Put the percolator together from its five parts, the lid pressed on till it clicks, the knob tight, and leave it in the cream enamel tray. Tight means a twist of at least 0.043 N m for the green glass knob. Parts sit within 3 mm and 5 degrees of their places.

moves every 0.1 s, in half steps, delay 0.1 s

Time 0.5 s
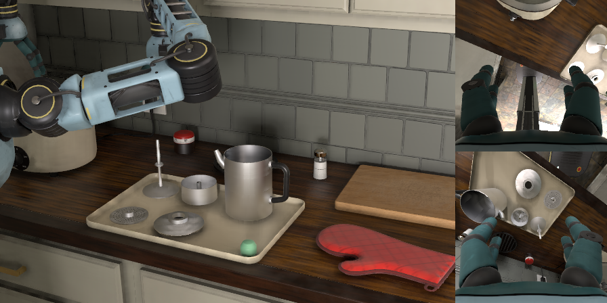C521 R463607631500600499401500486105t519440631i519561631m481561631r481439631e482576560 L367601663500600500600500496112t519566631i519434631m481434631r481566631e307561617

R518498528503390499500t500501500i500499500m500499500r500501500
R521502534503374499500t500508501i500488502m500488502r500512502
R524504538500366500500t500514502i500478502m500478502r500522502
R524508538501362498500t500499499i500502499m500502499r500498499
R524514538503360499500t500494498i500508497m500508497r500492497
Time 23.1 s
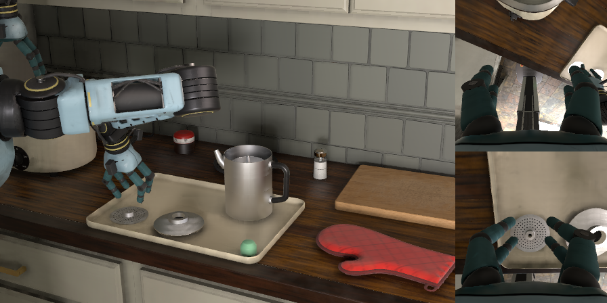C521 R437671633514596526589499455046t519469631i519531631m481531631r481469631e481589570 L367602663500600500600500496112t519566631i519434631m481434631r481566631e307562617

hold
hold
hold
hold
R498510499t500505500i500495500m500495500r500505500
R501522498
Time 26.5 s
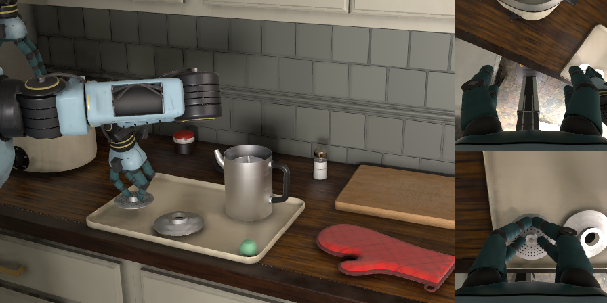C521 R443664633512596527589501455000t519495631i519508631m481518631r481483631e483590560 L367601663500600500600500496112t519566631i519434631m481434631r481566631e307562617

R578390503
R583394501t500502499
R591402501i500497499
R602412501
R611428502
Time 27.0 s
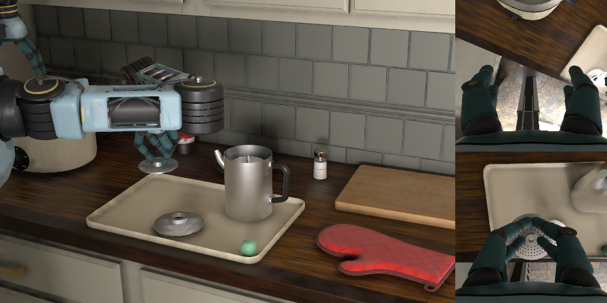C521 R460643634512596527590501456000t519495631i519508631m481518631r481483631e484590548 L367601663500600500600500496112t519566631i519434631m481434631r481566631e307562617

R621444501i500497498
R627464502e498510487 Le506502501
R632480503
R630496501
R626506501
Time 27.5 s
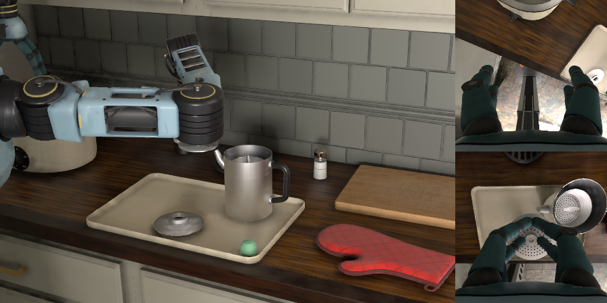C521 R486634635512596526590501456000t519495631i519508630m481518631r481483631e484592544 L367601663500600500600500496112t519566631i519434631m481434631r481566631e307562617

R614510501
R599512502
R575514499
R548520498
R524518498
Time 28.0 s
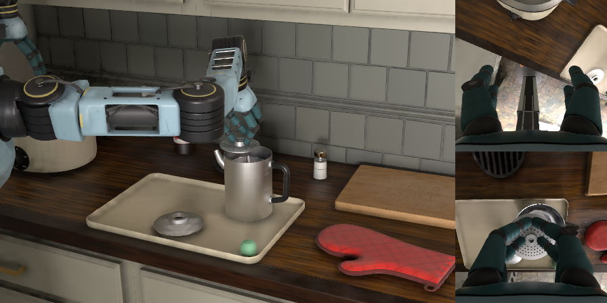C521 R507636636512596526590501455000t519495631i519508630m481518631r481483631e484591547 L367601663500600500600500496112t519566631i519434631m481434631r481566631e307562617

R508512498
hold
R499500497
hold
hold
hold
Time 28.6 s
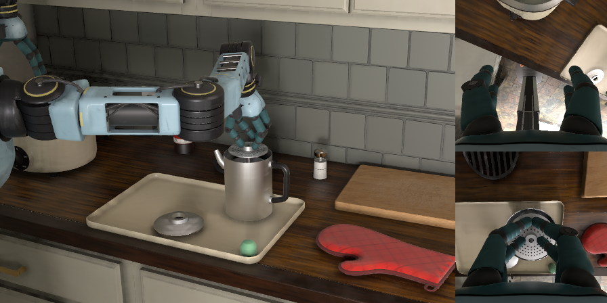C521 R510639636513596526589500455000t519495631i519508630m481518631r481483631e484591547 L367601663500600500600500496112t519566631i519434631m481434631r481566631e307562617

R497500498
R495504497498500499500
R495510497
R495512497
R497514498
R497516498
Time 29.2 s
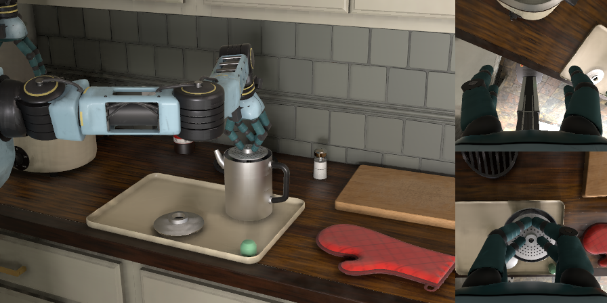C521 R509641636513596525589500455000t519495631i519508630m481518631r481483631e484591547 L367601663500600500600500496112t519566631i519434631m481434631r481566631e307562617

R497518498
R497518498
R498518496
R498518496
R499516497
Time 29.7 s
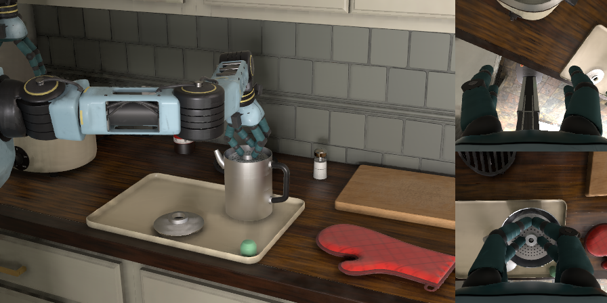C521 R509645636513596525589500455000t519495631i519508630m481518631r481483631e484591547 L367601663500600500600500496112t519566631i519434631m481434631r481566631e307562617

R498514499
R497510498
hold
hold
hold
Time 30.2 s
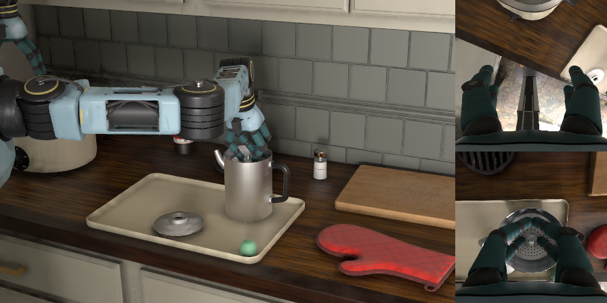C521 R509647636513596525589500455000t519495631i519508630m481518631r481483631e484591547 L367601663500600500600500496112t519566631i519434631m481434631r481566631e307562617

R499498497i500497499
R499494497t500494500i500504500m500500499r500500499
R498480499t500482501i500517501m500510500r500490500
R497464498t500474501i500525501m500516500r500484500
R495448497t500477500i500523500m500516500r500484500
R490442494499500502500t500485500i500515500
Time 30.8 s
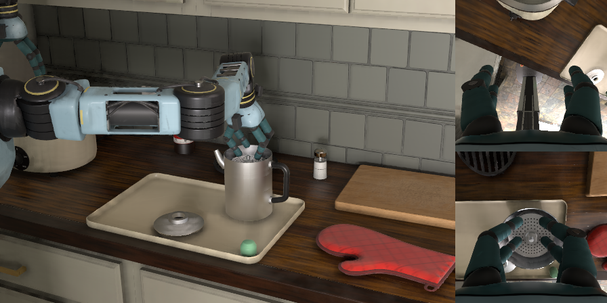C521 R509643636513596525589500455039t519472632i519528631m481530631r481471631e484591547 L367601663500600500600500496112t519566631i519434631m481434631r481566631e307562617

R473448486496500502500m500505500r500495500
R452460475493500503500
R425472462490500505500e496510479
R403478451487500506500e497516475
R388488442486500508500
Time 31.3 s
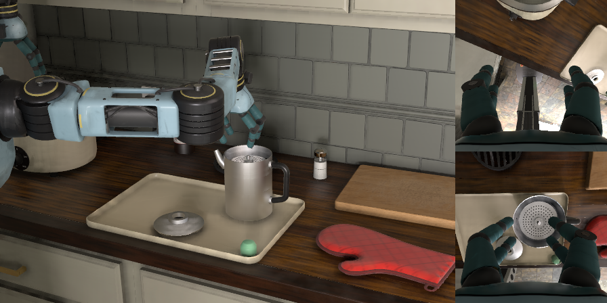C521 R499635630511597521589500455053t519465632i519534631m481534631r481466631e484592543 L367601663500600500600500496112t519566631i519434631m481434631r481566631e307562617

R380500439486500508500
R384524441485500510500
R390552445483500509500
R409582454483500509500
R425604462483500509500e498506499
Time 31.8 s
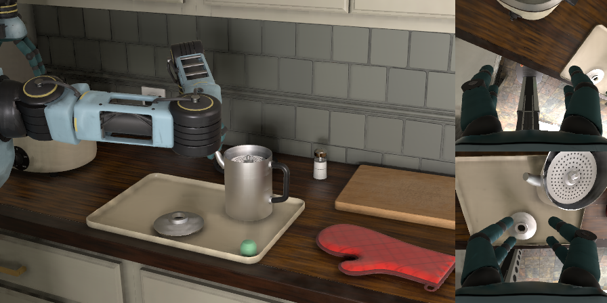C521 R477641619507599512589499455053t519465632i519534631m481534631r481466631e483594537 L367601663500600500600500496112t519566631i519434631m481434631r481566631e307562617

R441616469485500510500
R452616475485500510500
R461606479488500509500
R471590482491500506500
R481570489495500504500
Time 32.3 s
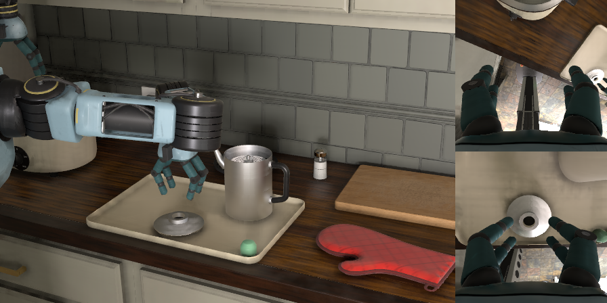C521 R467664614501600501589500455053t519465632i519534631m481534631r481466631e483594540 L367601663500600500600500496112t519566631i519434631m481434631r481566631e307562617

R489550491
R494528494499500502500
hold
hold
hold
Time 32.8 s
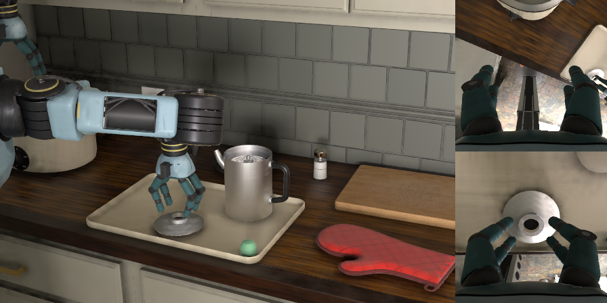C521 R466671614500600500589500455053t519465632i519534631m481534631r481466631e483593542 L367601663500600500600500496112t519566631i519434631m481434631r481566631e307562617

hold
R497510498t500505500i500495500m500495500r500505500
R498520499
R499526497t500505500i500495500m500495500r500505500
R499526497t500506500i500495500m500495500r500505500
R498518499t500506500i500495500m500495500r500505500
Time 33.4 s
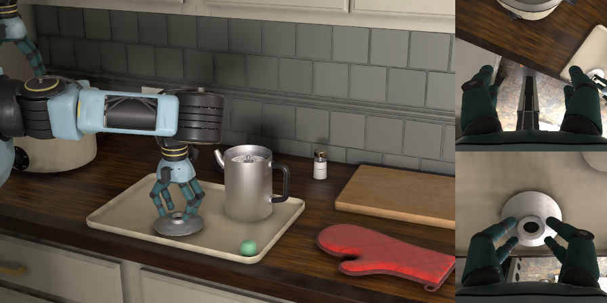C521 R466675613500600500589500455042t519471632i519530631m481530631r481471631e484593544 L367601663500600500600500496112t519566631i519434631m481434631r481566631e307562617

R497512498t500506500i500495500m500495500r500505500
Rt500506500i500495500m500495500r500505500
Rt500506500i500495500m500495500r500505500
Rt500507500i500495500m500499500r500505500
Rt500507499i500499500r500505500
